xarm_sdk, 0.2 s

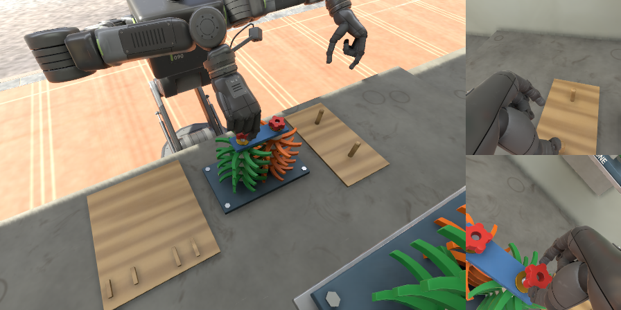R 582 -33 221, 1 -2 -100, 99 11 1, 19, tips 15 23 124, 15 69 125, 6 45 63, -10 43 56, -22 42 51. L 486 353 234, 29 -41 -87, -81 -58 0, 33, tips 15 -14 124, 15 -80 125, 7 -43 74, -10 -40 66, -21 -39 60. Base. Camera 905 -223 626, -54 26 -80, 46 89 -1
right.set_servo_cartesian([582.3, -32.8, 220.6, 179.3, 1.0, 96.2])
right.set_gripper_position(167)
right.move_thumb(15.2, 23.4, 124.3)
right.move_index(15.2, 69.4, 125.2)
right.move_middle(6.3, 45.0, 62.6)
right.move_ring(-10.0, 43.3, 55.7)
right.move_little(-21.7, 41.9, 51.1)
left.set_servo_cartesian([485.9, 352.9, 233.9, 179.9, -30.1, -54.5])
left.set_gripper_position(290)
left.move_thumb(14.6, -13.8, 124.2)
left.move_index(14.6, -79.7, 125.3)
left.move_middle(6.6, -43.2, 74.1)
left.move_ring(-9.6, -40.0, 66.1)
left.move_little(-21.4, -39.5, 59.9)
base.move(0.0, 0.0, 0.0)

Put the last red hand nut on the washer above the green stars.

right.set_servo_cartesian([582.1, -30.2, 212.5, 179.2, 1.2, 96.3])
right.set_gripper_position(31)
right.move_thumb(17.0, 43.2, 119.2)
right.move_index(18.3, 48.9, 119.3)
right.move_middle(6.3, 45.0, 62.5)
right.move_ring(-10.2, 43.6, 55.4)
right.move_little(-20.9, 41.5, 51.2)
left.set_servo_cartesian([485.9, 352.6, 234.0, 179.9, -30.1, -54.5])
left.set_gripper_position(291)
left.move_thumb(14.7, -14.3, 124.2)
left.move_index(14.6, -79.9, 125.3)
left.move_middle(6.6, -43.2, 74.2)
left.move_ring(-9.6, -40.0, 66.2)
left.move_little(-21.2, -39.5, 60.0)
base.move(0.1, 0.0, 0.0)
